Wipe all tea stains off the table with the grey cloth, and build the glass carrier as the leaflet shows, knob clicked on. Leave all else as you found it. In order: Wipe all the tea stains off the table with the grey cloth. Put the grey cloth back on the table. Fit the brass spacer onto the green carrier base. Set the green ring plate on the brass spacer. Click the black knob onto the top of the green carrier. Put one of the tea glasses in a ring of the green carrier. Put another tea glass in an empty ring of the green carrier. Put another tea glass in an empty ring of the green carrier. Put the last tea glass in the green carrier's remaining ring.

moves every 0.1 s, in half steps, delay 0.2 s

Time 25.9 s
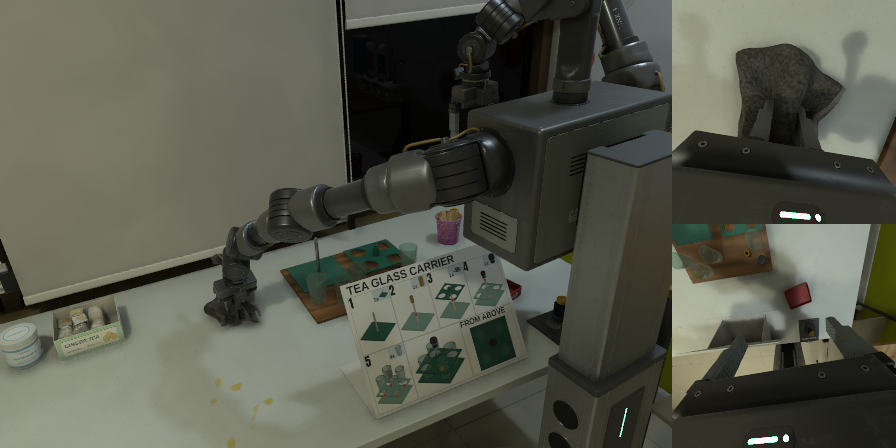C526 R581609582500600500587500549110e641510583 L412724573478590537585500552026e467625514

L502506499497500499490
L502506499498500501490
hold
hold
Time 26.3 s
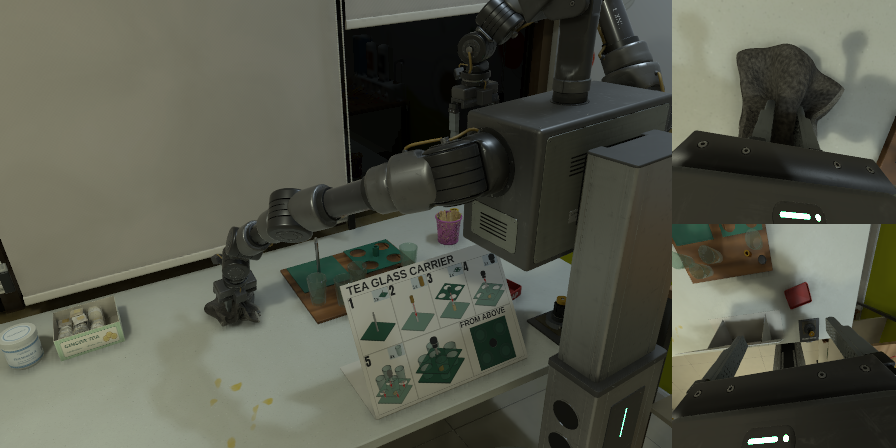C526 R581609582500600500587500549110e641510583 L412724573478590537586500552025e468625514

hold
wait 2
L499488477497498499500
L499468452496498498500
L500462425491500494500
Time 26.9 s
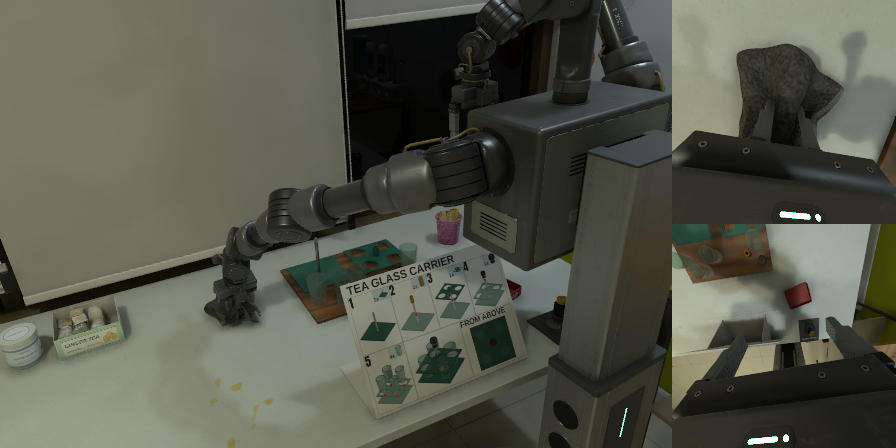C526 R581609582500600500587500549110e641510583 L412724573478590537586500552025e467625513

L502468407487500492500
L502482397483500490500
L501496395483500490500
L501502395483500490500
